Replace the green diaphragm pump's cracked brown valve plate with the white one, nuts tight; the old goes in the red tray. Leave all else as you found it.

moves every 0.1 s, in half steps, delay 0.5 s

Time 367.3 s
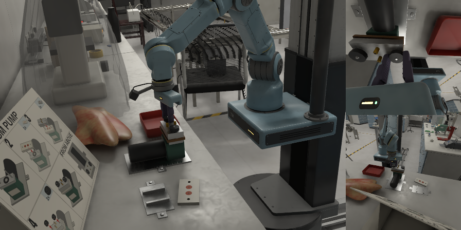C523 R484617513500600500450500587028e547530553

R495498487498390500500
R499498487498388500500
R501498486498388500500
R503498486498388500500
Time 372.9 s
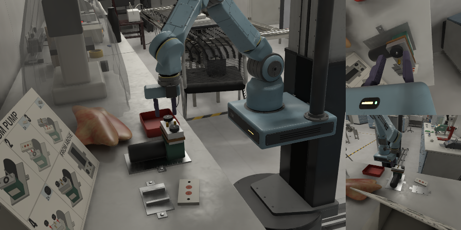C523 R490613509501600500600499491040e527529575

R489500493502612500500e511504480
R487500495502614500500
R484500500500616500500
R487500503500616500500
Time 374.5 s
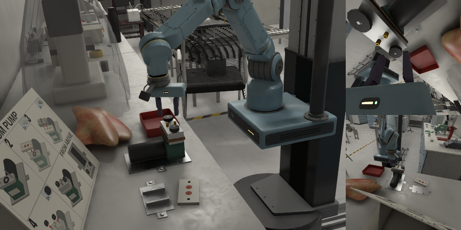C523 R482613512500600500408500540040e543530557

R505512503500542500500
R505512503500542500500e518508475
R503508503502530500500e520510474
Re511506486
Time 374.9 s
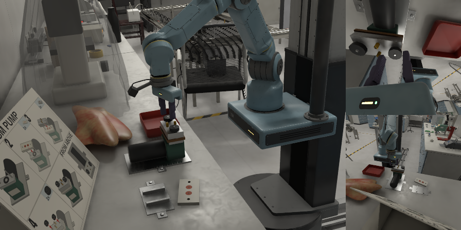C523 R484614514500600500449500586040e547529554

R500500500
hold
hold
R503500497498498500500
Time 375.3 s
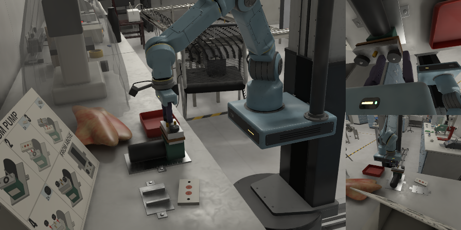C523 R485617514500600500477500597040e550531550

R504500493498496500460e506504491
R502500492500496500500
hold
hold
hold
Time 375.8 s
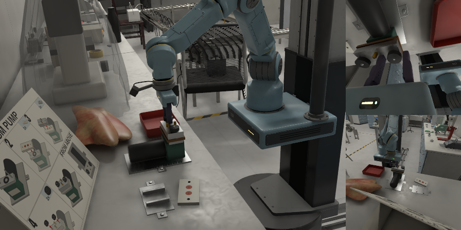C523 R485617514500600500476500597040e551531550

hold
R500500498500498500500
R497500497500466500500
R491500494500422500500
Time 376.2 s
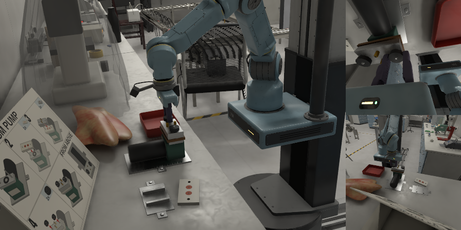C523 R486616513500600500474500597028e552532548

R490498491500396500500
R490498490498388500500
R493498486498386500500
R495498485498388500500
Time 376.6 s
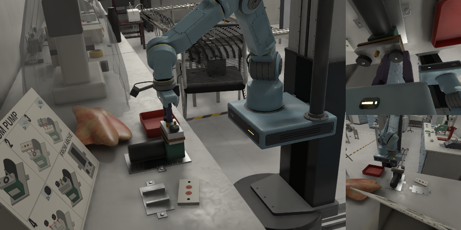C523 R485616513500600500465500594028e551531549

R500498484498386500500
R502498484498386500500
R505498485498388500500
R509498486498388500500
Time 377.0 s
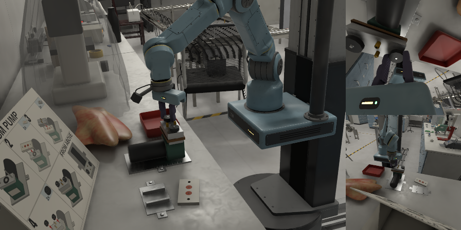C523 R483616512500600500413500549028e544531553

R511498486498388500500
R513498489498386500500
R516498491498386498500
R517498496498388498500
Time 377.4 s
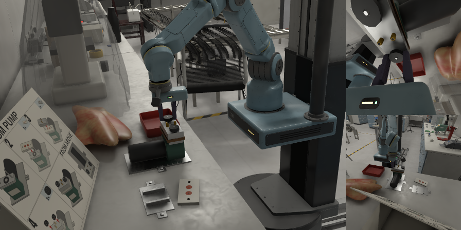C523 R483617509500600501406500466028e539531557

R517498498498388498500
R518498502498386498500
R516498504498386498500
R515498507498386498500e478496532
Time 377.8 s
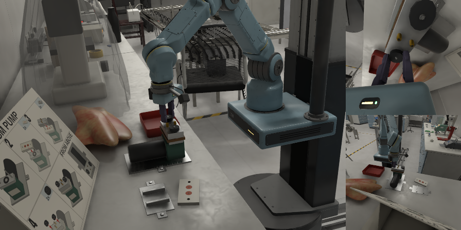C523 R485616507499600501462500407028e536531561

R512498509498388498500e478496534
R511498513498386498500e478498532
R507498514498388498500e481500530
R505498513498392498500e479502530
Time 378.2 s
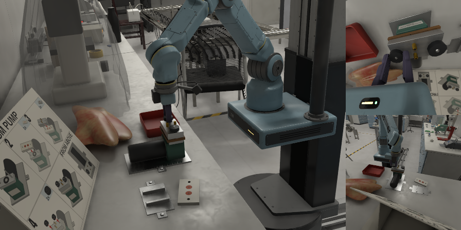C523 R488616506499600500544501410028e533530566

R501498513500392498500
R499498512500394498500
R495498511500392498500
R493498511500392498500
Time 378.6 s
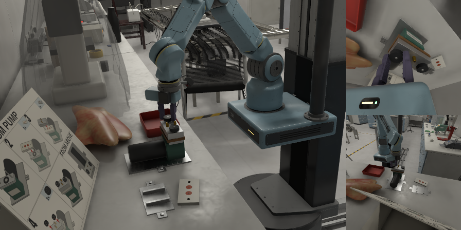C523 R490616509499600500596501473028e528530572

R492498508500394498500
R490498506500396498500
R489498504500396498500
R488498499500398498500
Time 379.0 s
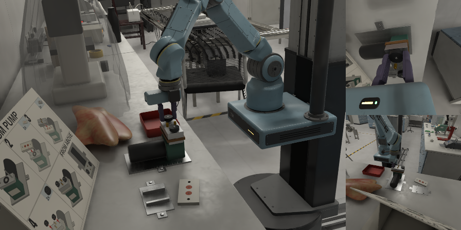C523 R489616511499600500586500551028e524531578

R488498497500400498500
R489498495500398498500e466526515
R489498493500400498500e450544523
R493498494500432498500e456540521
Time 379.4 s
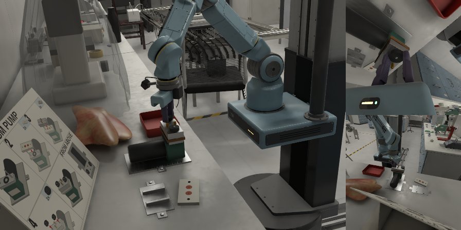C523 R487616513499600500524500597028e518534582

R499498496498474500500e479520510
R500498498498496500500
hold
R500498498500500500512
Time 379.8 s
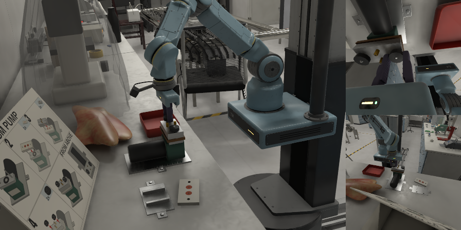C523 R484616513500600500442500581028e511540586

hold
hold
hold
R502498498498502500500
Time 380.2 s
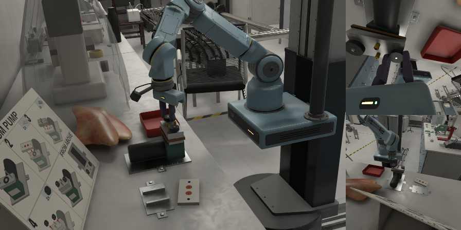C523 R484616512500600500433500574028e508542587

R502492502498518500500
R502484509500540498500
R506484510500568500500e529470498
R510488509500590500500e537464492
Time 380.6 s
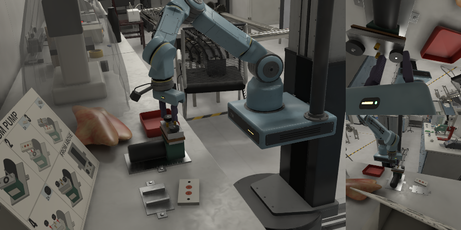C523 R484616512500600500433499574039e508542587

R516490504500598500500
R516496502500600500500
R515498497500602500500
R514498493500602500500
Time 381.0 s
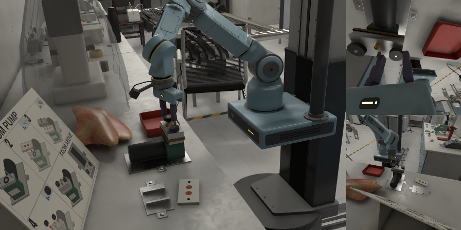C523 R485614514500600500457500590040e512538587

R512500491500602500500
R511500488502604500500
R507500487502604500500
R505500487500606500500
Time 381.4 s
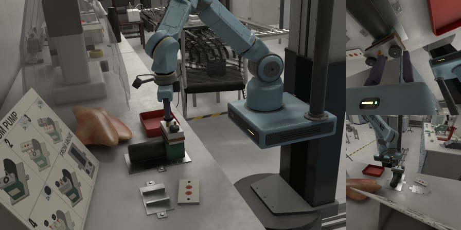C523 R487612514500600500521500598040e518533584

R501500486500606502500e517496479
R499498485502608502500
R495500487502608500500
R494500488500610500500
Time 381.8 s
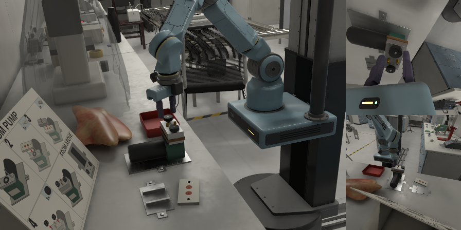C523 R490612511501600500589499546040e524530579

R492500488500610500500
R490500490500610500500
R489500493500610500500
R487500495500612498500
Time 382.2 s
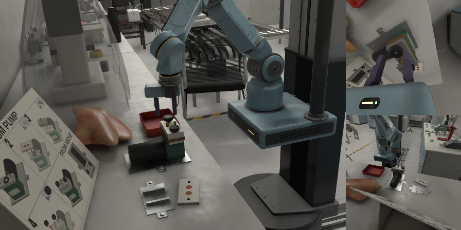C523 R490612509500600500597500478040e528529574

R486500497500610498500
R486502499502610500500
R487500503502612500500
R487500505500616500500e509502486
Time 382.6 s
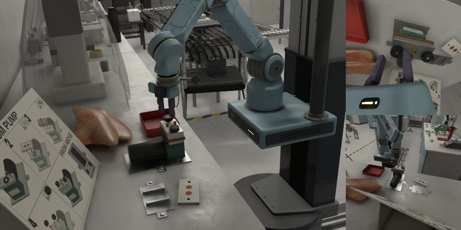C523 R488612507500600500549500413040e531529569

R488500509500616500500
R489500512500616500500
R493500513500616500500
R495500515500616500500
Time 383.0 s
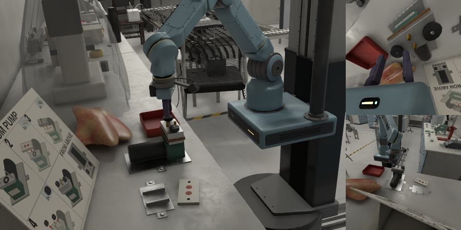C523 R485612506500600500467500406040e535530564

R498500516500618500500
R502502517500616498500
R506504518500614498500
R509504514502606500500
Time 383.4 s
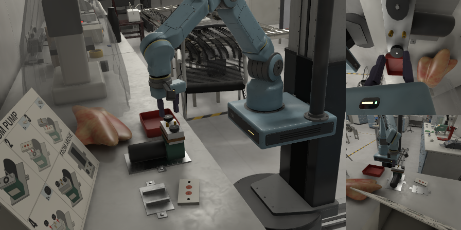C523 R483612508500600500406500465040e538530561

R508508510502582500500
R507510506500556500500
R505512503500544500500
R508510502500542500500
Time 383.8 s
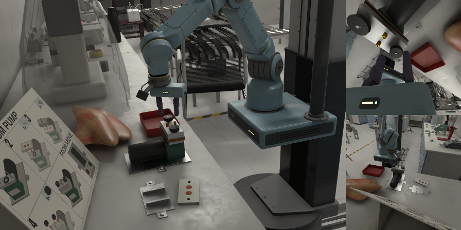C523 R483613512501600500419501558040e543529557

R505512503500542500500e523510470
R503510503500532500500e529514463
R504504499e517510477
hold
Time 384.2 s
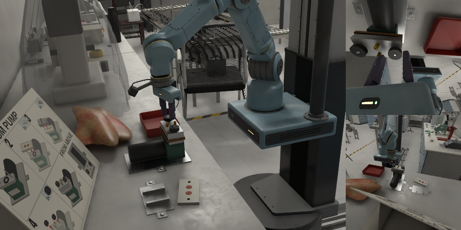C523 R484615514500600500457500590040e547529554

hold
hold
R499500496
R500498492500500500460e505506489
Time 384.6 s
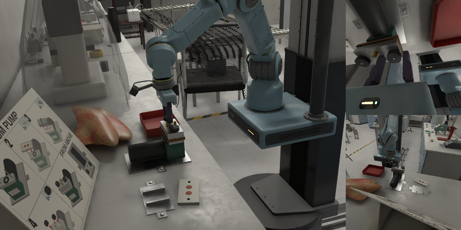C523 R485616514500600500479500598040e552531549

R500498492
R501500496
hold
hold
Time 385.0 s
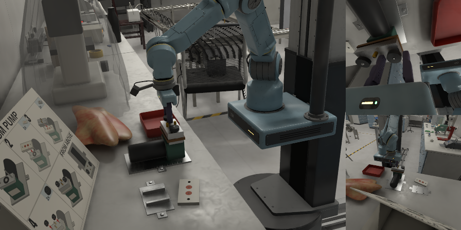C523 R485616514500600500478500598040e552531549

hold
R500500500500492500500
R495500497500454500500
R491500494500412500500
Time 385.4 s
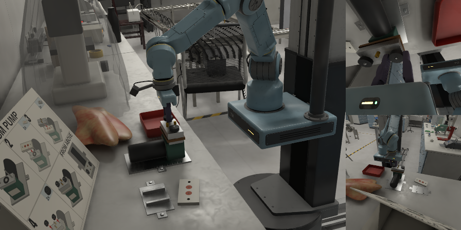C523 R485616513500600500479500598029e552532547

R490498491500392502500
R490498490498386502500
R492498488498386500500
R495498487498388500500
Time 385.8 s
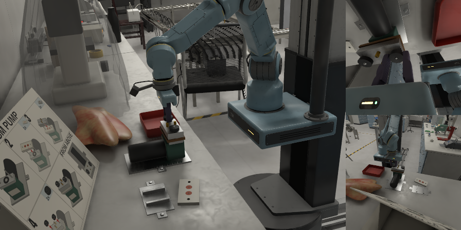C523 R485616513500600500464500593028e551532548

R499498485498388500500
R501498486498388500500
R505498487498390500500
R507498489498388500500
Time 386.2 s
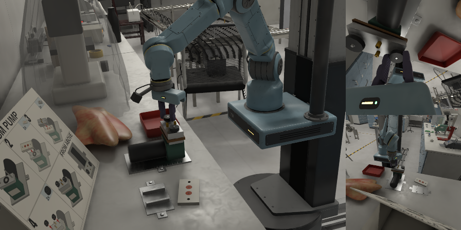C523 R483616511500600500411500546028e545531553

R509498490498388500500
R510498492498388500500
R512498494498390500500
R513498497498388500500
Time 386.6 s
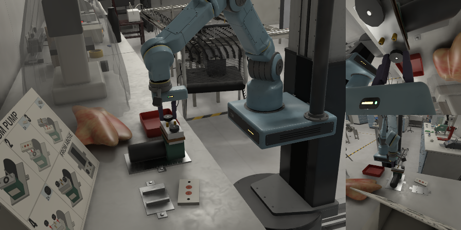C523 R483616508500600501407500464028e540531557

R512498501498386500500
R512498503498388500500
R511498505500388500500
R511498507500388500500
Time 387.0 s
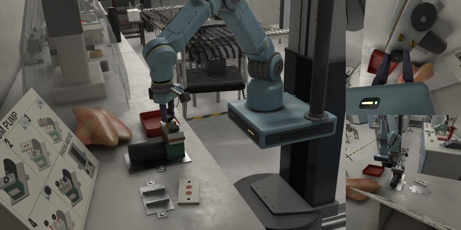C523 R485616506500600500465500406028e536531561

R508498510498388500500e478498532
R506498512498388500500e476500534
R503498513500388500500
R501498513500390500500
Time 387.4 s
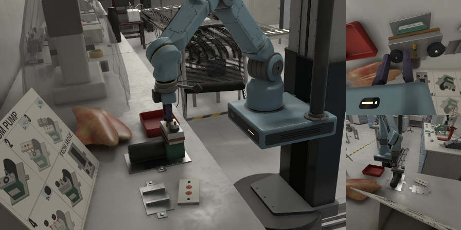C523 R488616507500600500556500417028e533530566

R499498512498392498500
R497498512500392498500
R493498511500392498500
R492498508500394498500
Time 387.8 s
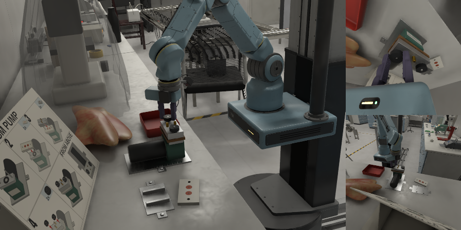C523 R490616509500600500597500477028e529530572

R490498506500396498500
R491498504498398498500
R489498502500396498500
R490498500500398498500
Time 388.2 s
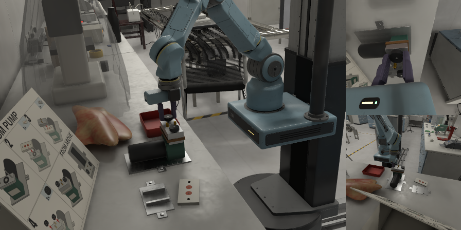C523 R489616512500600500584500555028e524531578

R488498497500398498500
R489498495500398498500e468526515
R491498494500406498500e454538522
R495498497500444498500e465530519
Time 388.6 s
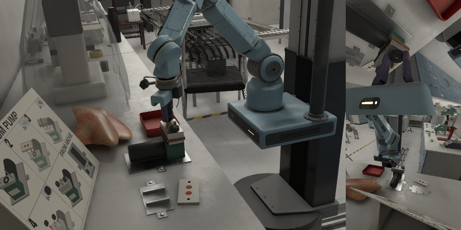C523 R487616513500600500520500598028e519533582

hold
hold
R500498500500500500512
hold
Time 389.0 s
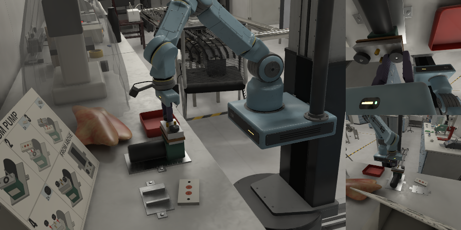C523 R484616513500600500447500584028e512539585

hold
hold
hold
R502496502500514500500
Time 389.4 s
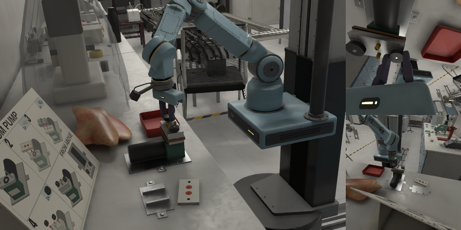C523 R484616512500600500434500575028e510541586

R503488507500534500500
R506484510500560500500
R510486509500584500500e535466491
R514490503500598500500e540466485
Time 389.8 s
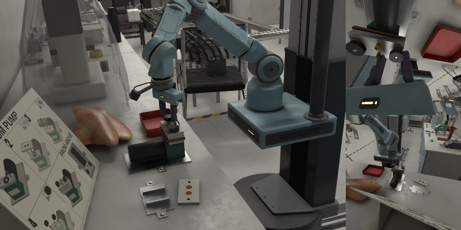C523 R484616512500600500434500575040e510540586

R517494498500600500500
R515500497500600500500
R513500495500604500500
R512498491500604502500
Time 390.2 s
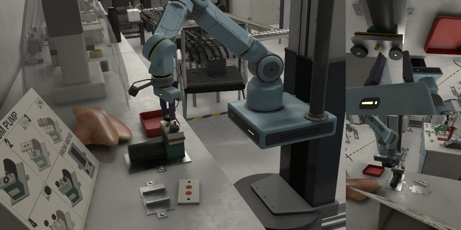C523 R485613514500600500462500593040e515536586

R509500488500604502500
R509500488500604500500
R503500486500606500500
R501498486502610500500
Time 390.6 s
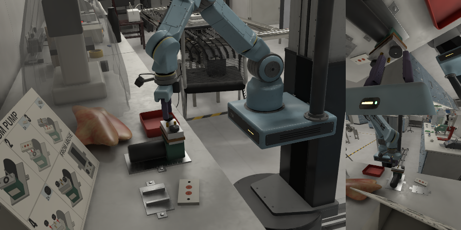C523 R488612513500600500537500593040e521531582

R499500485502610500500
R497500487500610500500
R495500487500610500500
R492500490500608500500
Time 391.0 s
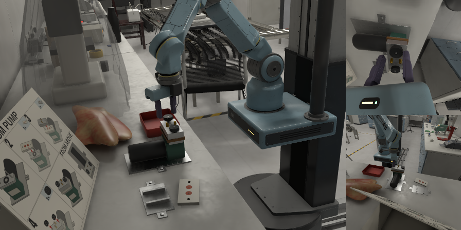C523 R490612511500600500595500530040e526529577

R492500490500608500500e511504480
R490500491500614500500e509504479
R487500495502616500500
R486500497502614498500
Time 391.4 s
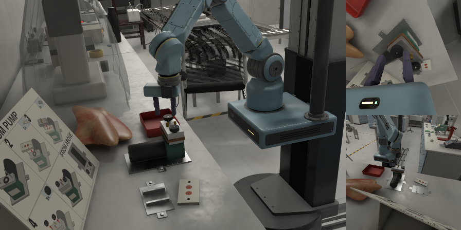C523 R489612508500600500591500459040e531529571

R486500499500614500500
R485502503500614500500
R485500505500616500500
R486500509500616500500
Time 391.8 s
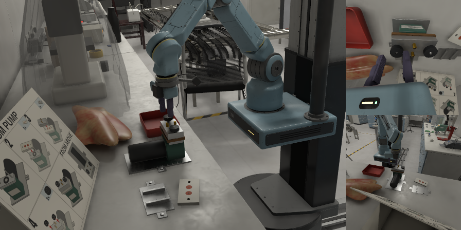C523 R487612506500600500530500405040e533529566

R489500512500614500500
R493500515500614500500
R495502515500614498500
R498504518500616498500
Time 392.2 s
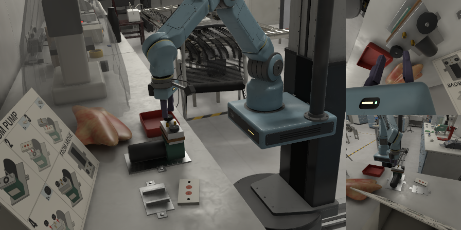C523 R484612506500600500447500416040e537530561

R502510519502616500500
R507518516502612500500
R509522512500596500500
R505514507500554500500
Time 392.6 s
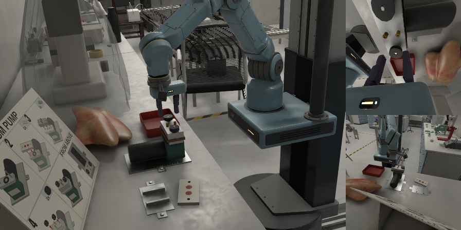C523 R482612509500600500401500486040e541530557

R502504502500516500500
R500500500500502500500
hold
hold
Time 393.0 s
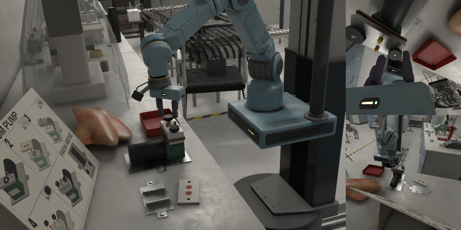C523 R483615513500600500424500565040e546531553

R505498497
R507498495500498500460
hold
R500500498500500500500
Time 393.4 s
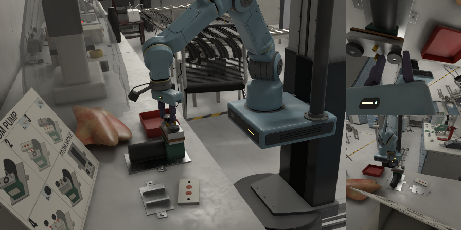C523 R483616513500600500435500576040e546531552

hold
hold
hold
R498500498500486500500
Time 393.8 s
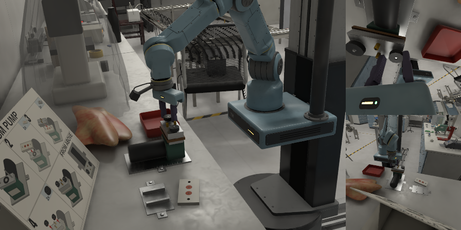C523 R484616513500600500434500575030e547531552

R495498493500444500500
R494498490498404500500e472498524
R495498487498388500500e470498526
R497496485498386500500e472500522
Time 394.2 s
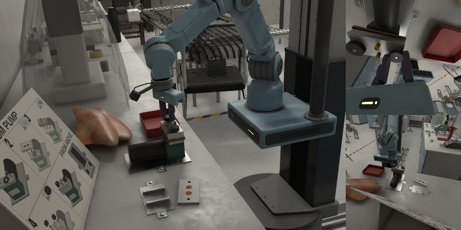C523 R484616512500600500434500575028e547531552

R501496486498388500500e475500519
R504496484498386500500e477500519
R507496487498388500500
R509496488498386500500
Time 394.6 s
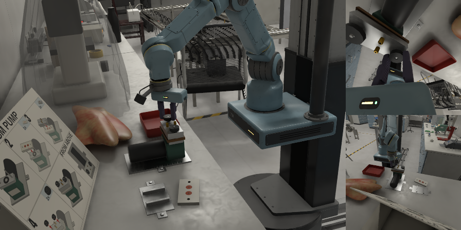C523 R483616511500600500403500524028e542531556

R512496491498386500500
R514494493498386500500
R515494495498388500500
R515494499498386500500
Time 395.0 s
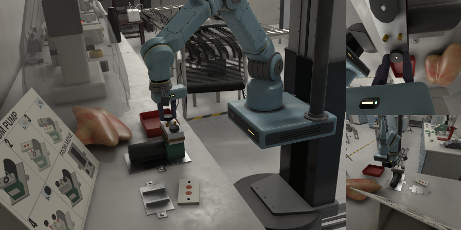C523 R484616508500600500425500434028e537531560

R516494502500388498500
R515494505500388500500
R513494507498386500500
R512492511500386498500
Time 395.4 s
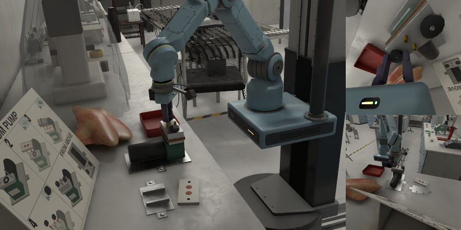C523 R486616506500600500490500401028e534530564

R508492512500390500500
R506492512500392500500e478502532
R503492513500392500500e476504532
R501492513498392500500
